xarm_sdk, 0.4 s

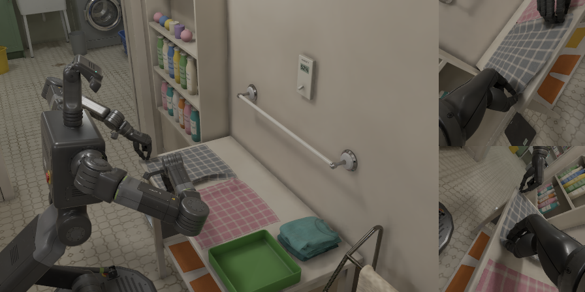R 371 10 756, 14 6 -99, 3 100 6, 5, tips 15 38 124, 21 57 125, 4 58 125, -12 57 122, -28 59 109. L 357 284 758, 8 -3 -100, -88 47 -8, 0, tips 15 -40 123, 16 -54 125, 6 -45 63, -10 -43 56, -22 -42 51. Base. Camera -90 -1461 1841, 37 78 -50, 90 -44 -2
right.set_servo_cartesian([370.7, 9.8, 756.0, 176.4, 7.9, 177.6])
right.set_gripper_position(41)
right.move_thumb(15.3, 37.8, 123.8)
right.move_index(20.6, 57.3, 125.2)
right.move_middle(4.5, 57.7, 125.2)
right.move_ring(-12.4, 57.4, 121.6)
right.move_little(-28.0, 58.6, 109.0)
left.set_servo_cartesian([356.9, 283.6, 757.8, -175.1, 0.4, -118.0])
left.set_gripper_position(0)
left.move_thumb(15.2, -39.7, 123.1)
left.move_index(16.4, -53.9, 124.6)
left.move_middle(6.4, -45.3, 62.6)
left.move_ring(-9.6, -42.7, 55.9)
left.move_little(-21.7, -41.7, 50.9)
base.move(0.0, 0.0, 0.0)

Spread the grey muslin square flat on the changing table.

right.set_servo_cartesian([370.3, 4.2, 755.4, 176.4, 7.9, 177.5])
right.set_gripper_position(178)
right.move_thumb(14.8, 28.6, 124.3)
right.move_index(20.7, 63.4, 125.3)
right.move_middle(4.1, 63.6, 125.2)
right.move_ring(-12.4, 63.9, 121.6)
right.move_little(-27.0, 65.0, 109.0)
left.set_servo_cartesian([355.8, 285.1, 756.7, -175.2, 0.3, -118.0])
left.move_thumb(17.2, -53.8, 117.6)
left.move_index(18.9, -39.9, 118.1)
left.move_middle(6.4, -44.3, 66.6)
left.move_ring(-10.1, -41.7, 58.4)
left.move_little(-21.7, -40.7, 52.9)
base.move(0.0, 0.2, 0.0)
